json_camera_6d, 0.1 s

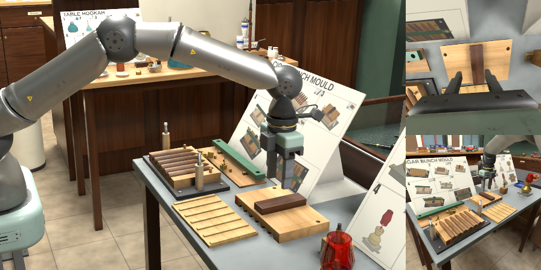R 173 98 1212, 0 94 35, 41 32 -85, 52. Camera 612, 0 -94 -35
{"arm": {"position": [0.173, 0.098, 1.212], "rotation": [0.913, -0.142, 0.383, 0.408, 0.321, -0.855], "gripper": 0.052}}

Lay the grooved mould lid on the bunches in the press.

{"arm": {"position": [0.178, 0.111, 1.206], "rotation": [0.910, -0.145, 0.389, 0.415, 0.320, -0.852], "gripper": 0.052}}
